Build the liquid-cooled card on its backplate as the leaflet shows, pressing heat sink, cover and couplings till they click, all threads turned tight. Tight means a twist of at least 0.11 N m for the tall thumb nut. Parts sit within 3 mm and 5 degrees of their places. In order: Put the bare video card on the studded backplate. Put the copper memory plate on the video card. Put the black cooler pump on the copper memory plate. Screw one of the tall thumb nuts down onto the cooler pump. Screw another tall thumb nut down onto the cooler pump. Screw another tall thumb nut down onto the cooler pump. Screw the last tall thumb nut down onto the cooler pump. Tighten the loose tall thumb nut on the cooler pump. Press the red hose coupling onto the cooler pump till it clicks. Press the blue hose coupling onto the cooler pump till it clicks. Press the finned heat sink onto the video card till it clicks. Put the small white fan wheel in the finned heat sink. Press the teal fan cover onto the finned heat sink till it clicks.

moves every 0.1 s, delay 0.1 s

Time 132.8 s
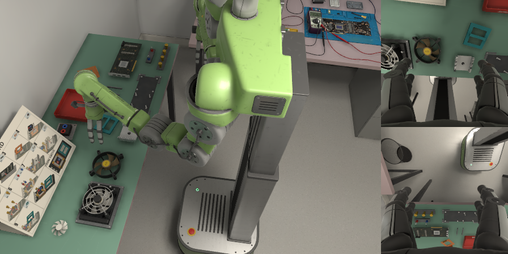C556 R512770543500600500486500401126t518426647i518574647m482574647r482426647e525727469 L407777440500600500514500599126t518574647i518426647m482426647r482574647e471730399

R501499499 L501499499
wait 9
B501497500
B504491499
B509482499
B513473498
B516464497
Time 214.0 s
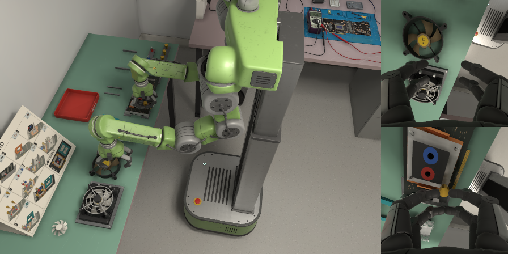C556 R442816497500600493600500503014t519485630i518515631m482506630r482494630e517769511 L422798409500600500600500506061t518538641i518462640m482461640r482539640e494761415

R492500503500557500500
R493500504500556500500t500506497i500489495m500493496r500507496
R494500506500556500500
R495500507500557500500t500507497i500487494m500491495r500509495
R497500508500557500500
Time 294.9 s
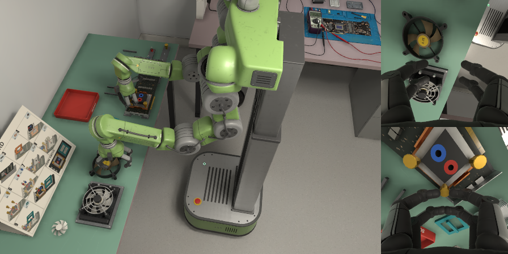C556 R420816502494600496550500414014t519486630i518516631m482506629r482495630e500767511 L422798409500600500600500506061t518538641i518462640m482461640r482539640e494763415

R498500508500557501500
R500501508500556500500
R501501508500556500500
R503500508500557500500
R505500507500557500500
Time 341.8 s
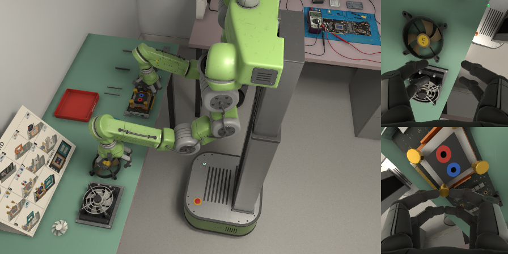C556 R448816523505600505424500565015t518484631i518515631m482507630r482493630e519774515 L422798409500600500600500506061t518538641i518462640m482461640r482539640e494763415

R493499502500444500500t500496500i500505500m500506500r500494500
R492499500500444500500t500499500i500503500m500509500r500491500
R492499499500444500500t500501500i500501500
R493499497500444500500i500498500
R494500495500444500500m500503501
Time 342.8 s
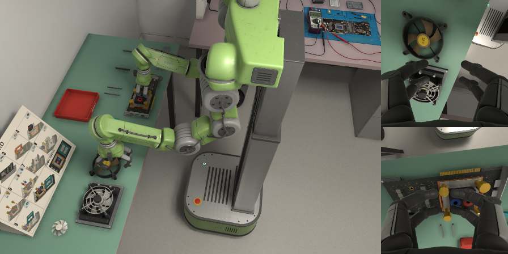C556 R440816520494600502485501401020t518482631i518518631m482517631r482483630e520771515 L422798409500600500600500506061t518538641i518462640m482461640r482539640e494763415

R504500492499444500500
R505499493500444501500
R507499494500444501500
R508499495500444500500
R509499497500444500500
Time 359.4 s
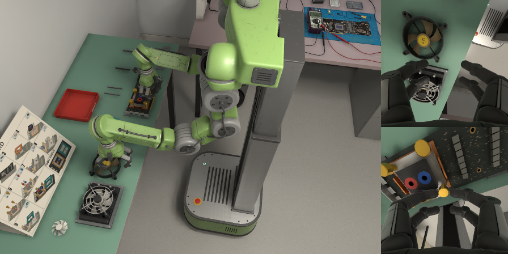C556 R449816518507600497543500590020t518482631i518518631m482517631r482483631e522763515 L422798409500600500600500506061t518538641i518462640m482461640r482539640e494763415

R501500502500488500500
hold
hold
Rt500503500i500497500m500497500r500503500
R500500500t500505500i500495500m500495500r500505500
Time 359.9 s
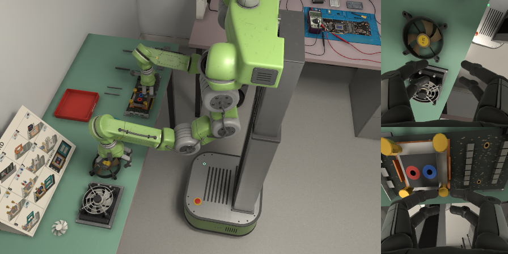C556 R450816519507600498521500598020t518482631i518518631m482517631r482483631e522762515 L422798409500600500600500506061t518538641i518462640m482461640r482539640e494763415

R500500499500501500500t501500500i500495500m500495500
R501499500500503500500i500499500m500495500r500505500
R501500500500505500500m500495500r500505500
R500500499500509500500i500500499m500495500r500505500
R499500497500519501500m500495500r500505500
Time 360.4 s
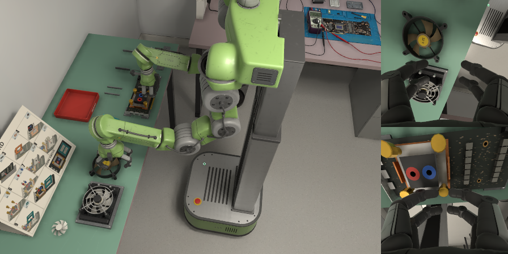C556 R449816519507600498525500597016t519483631i518515631m482511631r482489631e521762515 L422798409500600500600500506061t518538641i518462640m482461640r482539640e494763415

R499500496500528501500m500495500r500505500
R499499495500535500500t500504498i500495498m500496498r500504498
R497499495500540500500t500505498i500494498m500496497r500504497
R496500495500541500500t499506498i500493498m500495497r500505497
R496500496499541500500i500493497
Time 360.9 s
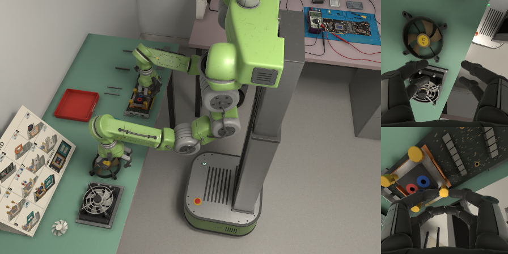C556 R448816516505600495572500569014t519485630i518515630m482506630r482494630e521765515 L422798409500600500600500506061t518538641i518462640m482461640r482539640e494763415

R495501497500542500500i500492496m500495497r500505497
R495501497500542500500i500491496
R495501498500541500500t501505497i500490495m500494496r500506496
R494501499500541500500
R494501501500542500500t500506497i500488495m500493496r500507496
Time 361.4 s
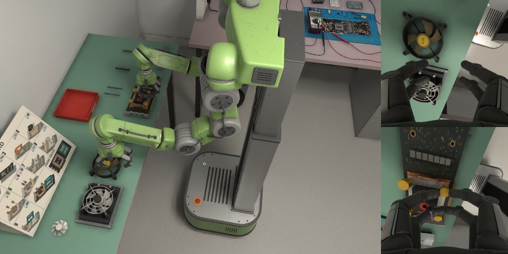C556 R445816515500600493600500498014t518485631i518515631m482506630r482494630e521768515 L422798409500600500600500506061t518538641i518462640m482461640r482539640e494763415

R494501502499542500500t500506497i500487494m500492495r500508495
R495501503500541500500
R495501504500541500500t500507496i500486493m500490494r500510494
R496501505500542501500
R497501507500542501500t500509496i500484492m500489493r500511493
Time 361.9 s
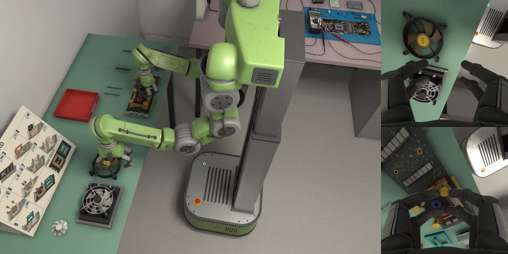C556 R441816516495600495569500427014t518485630i518515631m482506630r482494630e519771515 L422798409500600500600500506061t518538641i518462640m482461640r482539640e494763415

R498501507500541500500
R499501507500542500500t500510495i499483491m500487492r500513492
R500501507500542500500t500510494i499482490m500487491
R502501508500542500500t500511494m500486491r500514491
R503501507500542500500t501512493i499481489m500485490r500515490
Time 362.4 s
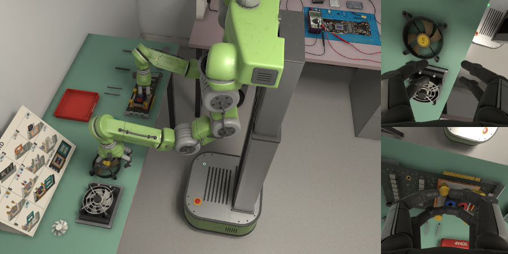C556 R440816519493600500497500400014t518485631i518515631m482506630r482494630e519772515 L422798409500600500600500506061t518538641i518462640m482461640r482539640e494763415

R504501507500542500500i499480488m500484489
R505501506500542500500t500513492i499480487r500516489
R506501505501540500500i499479487m500484489r500516489
R505501504501532500500t500514491i499478486m500483488r500517488
R504501503500523500500
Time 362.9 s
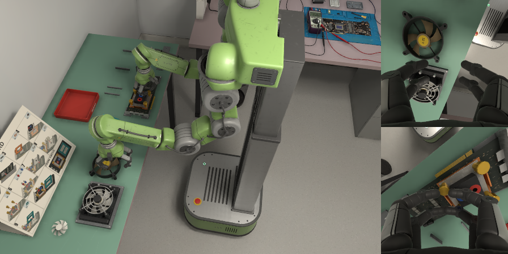C556 R441816523495600505428500431014t518485631i518515631m482505629r482495629e519773515 L422798409500600500600500506061t518538641i518462640m482461640r482539640e494763415

R503501501500513500500t501515490i499477485m500482486r500518487
Ri499476484m500481486
R502501500500502500500t500516490i499476484m500480485r500519486
hold
R502501500500500500500
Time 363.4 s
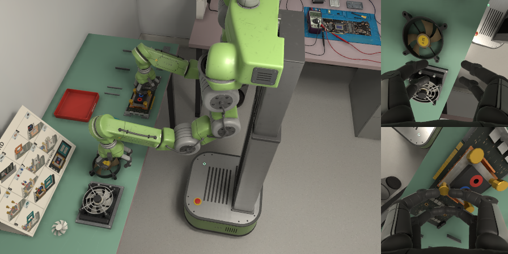C556 R442816524497600506414500449014t519485631i518515631m482505629r482495629e519774515 L422798409500600500600500506061t518538641i518462640m482461640r482539640e494763415

hold
Rt499518488i499473481m500478483r500522483
R502501499500501500500i499473480m500478482
R502501499500502500500t500518487i499472479m500477481r500523482
R502501499500503500500t500519487i499471479m500476481
R503501499500504500500t500519486i499471478m500476480r500524480
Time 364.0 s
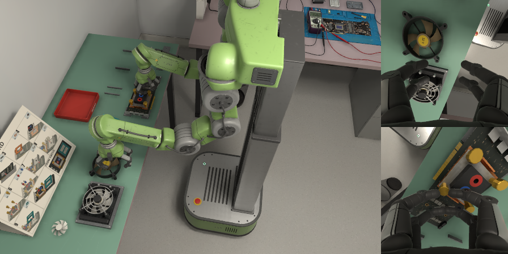C556 R442816524497600506413500450014t518485631i518515631m482505629r482495629e519774515 L422798409500600500600500506061t518538641i518462640m482461640r482539640e494763415

R503501499500505500500
R503501500500506500500t501520485i499470476m500475478r500525479
R503501500500507500500
R503501500501509500500t501521485i499469475m500474477r500526478
R503501500501510500500
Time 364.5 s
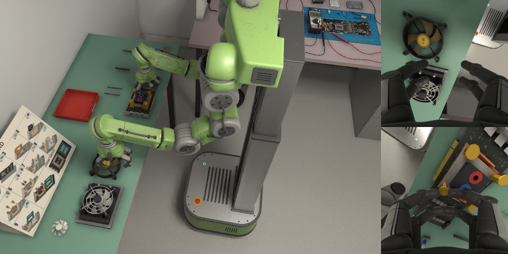C556 R443816524497600506408500460014t519485631i518514631m482505629r482495629e519774515 L422798409500600500600500506061t518538641i518462640m482461640r482539640e494763415

R503501499500509500500t498523484i499468474m500473475r500527476
R503501499500507500500
Rt499523483i499467473m500472474r500528475
R501501500500501500500
hold
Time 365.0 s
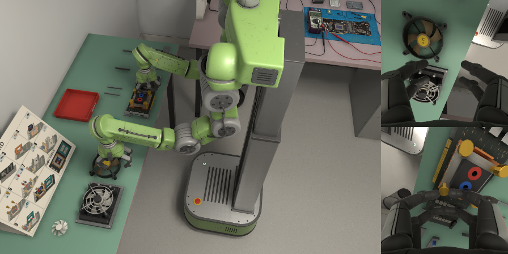C556 R444816524498600507404500473014t517485631i518515631m482505629r482495629e519774515 L422798409500600500600500506061t518538641i518462640m482461640r482539640e494763415

Rt502524483i499467472
hold
R501501500500500500500
R503501499500507500500
R504501499500514500500
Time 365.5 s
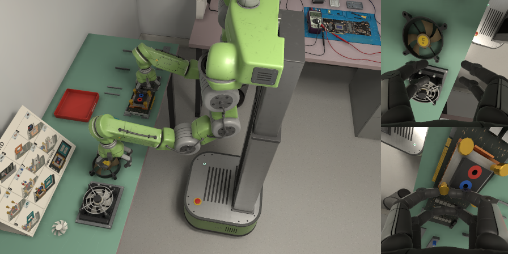C556 R444816524498600507404500474014t521485631i518515631m482505629r482495629e519774515 L422798409500600500600500506061t518538641i518462640m482461640r482539640e494763415

R504501499500516500500
R504501499500516500500
R503501499500511499500
hold
R502501499501502500500
